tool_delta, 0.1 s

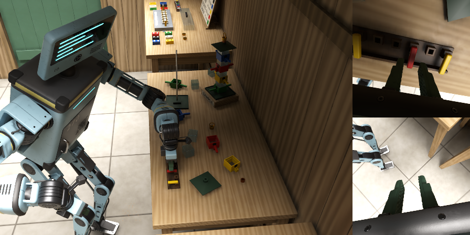R -348 993 749, 20 90 40, 89 1 -46, 27. L -38 1145 1111, -1 100 -1, 8 -1 -100, 27. Base. Camera 1968, -1 61 79, 100 1 0

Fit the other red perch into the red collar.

R500500500 L502501515500500500500
